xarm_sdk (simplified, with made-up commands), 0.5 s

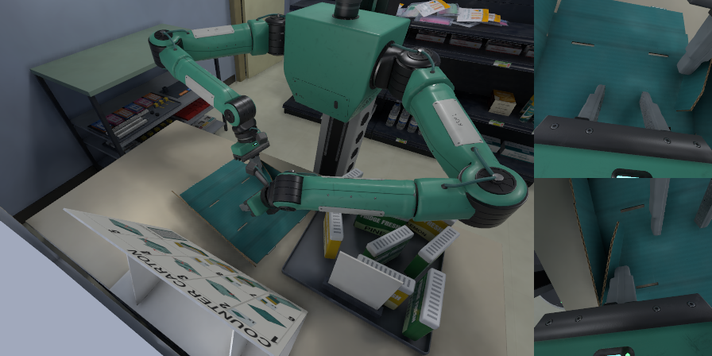R 455 10 30, 2 34 -94, 100 -4 1, 0. L 547 69 18, -3 -67 -74, -100 5 0, 53. Base. Camera 874 440 617, -51 -48 -71, -68 73 -1
right.set_servo_cartesian([454.6, 9.9, 30.3, 179.3, -20.1, 88.1])
right.set_gripper_position(0)
left.set_servo_cartesian([546.8, 69.5, 18.2, -179.8, -41.9, -92.9])
left.set_gripper_position(410)
base.move(0.0, 0.0, 0.0)

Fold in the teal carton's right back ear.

right.set_servo_cartesian([474.6, -53.3, 87.1, 179.3, -20.3, 88.0])
left.set_servo_cartesian([543.9, 67.6, 8.6, -180.2, -41.1, -93.1])
left.set_gripper_position(420)
base.move(0.0, 0.1, 0.0)
